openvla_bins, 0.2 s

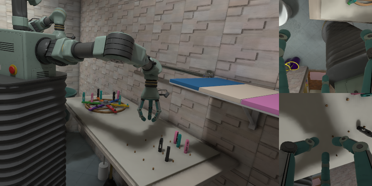R 46 121 898, -5 100 6, -14 5 -99, 32, tips 0 -23 146, 20 12 146, -21 12 146. L -518 -248 1211, -10 96 25, 93 18 -33, 142, tips 0 82 147, 71 -41 147, -71 -41 147. Base. Camera 1279, 10 -96 -25

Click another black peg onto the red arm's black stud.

142 140 95 123 150 128 58 128 128 128 128 128 128 128 128 128 128 128 128 128 128 128 255 128 128 128 128 128 128 128 128 128 128 128 128
